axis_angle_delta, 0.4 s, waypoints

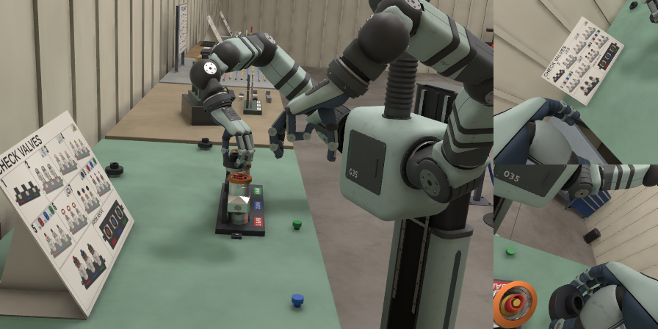R 439 -55 181, 1 0 -100, -41 91 0, 46, tips 13 10 105, 18 67 105, 3 69 105, -10 63 102. L 504 348 315, -1 0 -100, -82 57 1, 66, tips 13 0 105, 20 -79 106, 5 -78 106, -8 -34 55. Base. Camera 942 1082 547, -40 -87 -29, -91 41 5

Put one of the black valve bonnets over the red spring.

right position: -2.7 -3.7 0.4; rotation: -0.04 0.04 1.00 15.6; gripper: 3.1; thumb: 0.1 1.2 -0.1; index: 0.0 -0.7 -0.1; middle: 0.0 -0.4 -0.1; ring: 0.0 0.0 0.0
left position: 0.0 0.0 0.0; gripper: 6.6; thumb: 0.0 0.0 0.0; index: 0.0 0.0 0.0; middle: 0.0 0.0 0.0; ring: 0.0 0.0 0.0
base: 0.0 0.0 0.0
